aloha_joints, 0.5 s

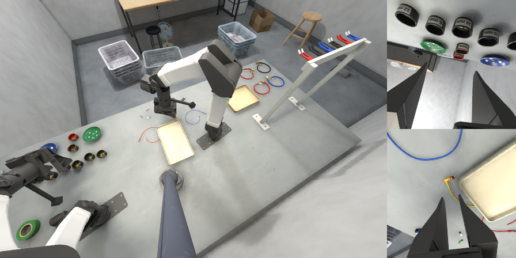R joints 30 -1 123 53 87 -23, 269 -190 42, 5 8 -100, -79 61 1, 24. L joints -23 -36 143 34 59 -26, 300 325 103, 70 -26 -66, 28 96 -8, 75. Camera -108 -38 626, 38 -28 -88, -59 -81 0
[-0.407, -0.633, 2.490, 0.601, 1.027, -0.454, 1.00, 0.520, -0.012, 2.142, 0.930, 1.523, -0.393, 0.32]

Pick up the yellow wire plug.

[-0.407, -0.633, 2.490, 0.601, 1.027, -0.454, 1.00, 0.544, -0.013, 2.160, 0.909, 1.536, -0.412, 0.29]
